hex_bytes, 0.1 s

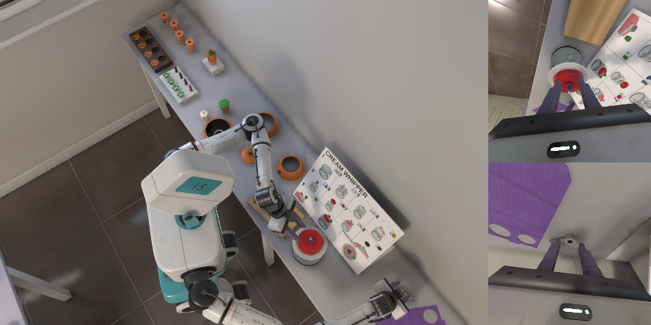R 457 1628 272, 51 80 31, -51 -1 86, 46. L 85 1492 467, 44 88 -19, 39 0 92, 44. Base. Camera 2479, -7 89 46, 100 8 0

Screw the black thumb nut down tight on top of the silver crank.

802801807800800800D7D8FE8827E67DD8757A2A84800800800
